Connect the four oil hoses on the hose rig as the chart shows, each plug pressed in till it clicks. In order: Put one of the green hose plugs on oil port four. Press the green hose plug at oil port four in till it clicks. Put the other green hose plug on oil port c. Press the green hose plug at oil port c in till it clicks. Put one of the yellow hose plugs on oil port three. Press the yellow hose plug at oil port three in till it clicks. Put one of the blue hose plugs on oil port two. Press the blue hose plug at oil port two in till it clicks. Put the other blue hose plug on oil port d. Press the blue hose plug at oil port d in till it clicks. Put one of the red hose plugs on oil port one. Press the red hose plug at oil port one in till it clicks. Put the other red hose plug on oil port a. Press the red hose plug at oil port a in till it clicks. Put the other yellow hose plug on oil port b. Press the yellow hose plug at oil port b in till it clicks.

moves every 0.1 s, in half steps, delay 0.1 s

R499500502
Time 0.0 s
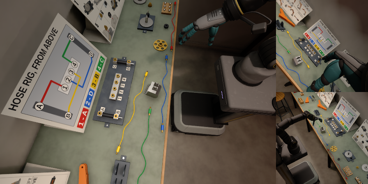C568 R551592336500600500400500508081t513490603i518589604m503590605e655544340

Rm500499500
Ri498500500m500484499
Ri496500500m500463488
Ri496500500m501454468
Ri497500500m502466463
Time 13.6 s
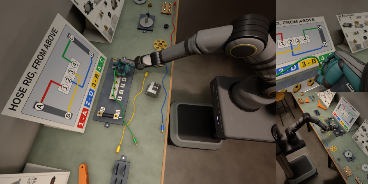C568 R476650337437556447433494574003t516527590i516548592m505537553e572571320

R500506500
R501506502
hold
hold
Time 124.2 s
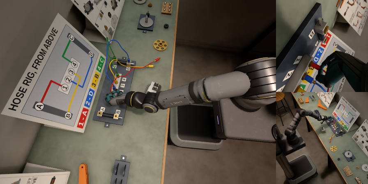C568 R471648312451543576416500446000t514530590i516544592m506538552e573573290

hold
R502510501
R502506501t500502499i500499498m500500502
R500502500t500495501i499508500m500498506
R500498500t499490501i498514500m500500507
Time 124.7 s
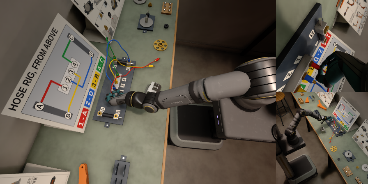C568 R471648312451543576416500446000t514530590i516545591m506538553e573572290

R500494500t500488502i498514501m499501506
R500490500t500492501i499508500m499500505
R505488497t500497500m500499503
R508484490t500500499
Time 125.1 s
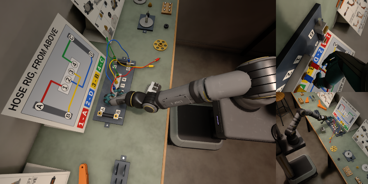C568 R471648312451543576416500446016t514519591i514559592m505537561e573572290

R517472479
R527462470498504501500
R544444462494510500500
R562432459490518501500
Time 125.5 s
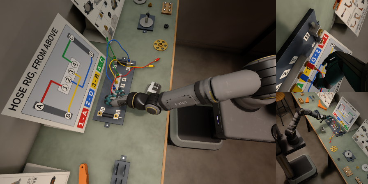C568 R474644309451543576416500446016t514519591i514560591m505536562e576568289

R580418467485528500500
R592416480482538501500
R599420505477544500500
R599430532475548500500
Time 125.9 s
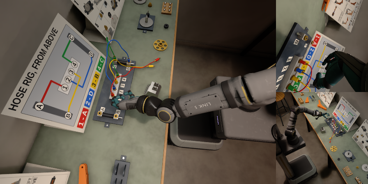C568 R486631303461549578409496458016t514519590i514560591m505536562e588557287

R594442567475550498500
R587454597475550498500
R580466618475552498500
R577476629475552500500
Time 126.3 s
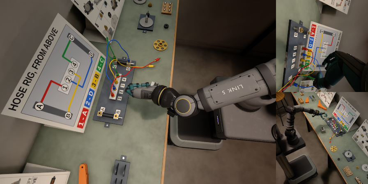C568 R503621312483561577401492485016t514519590i514560591m505536562e600548294

R570492633475552500500
R562510635475550500500
R552532635475548500500
R543550633477548500500
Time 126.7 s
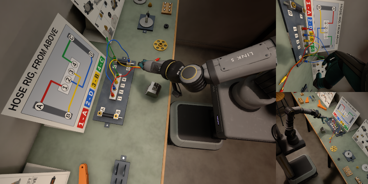C568 R516619334505572569402492516016t514519590i514560591m505536562e607545302

R537570627477546500500
R532584616479544499500
R529596596482536501500
R523598574486530502500
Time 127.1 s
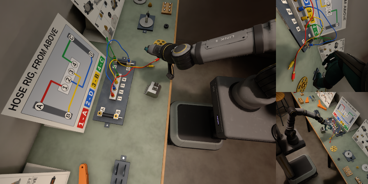C568 R523630355523581554410496544016t514519590i514560591m505536562e599547304

R517592549490520501500e434540494
R509578529494512500500
R504558514496504501500
R502538506
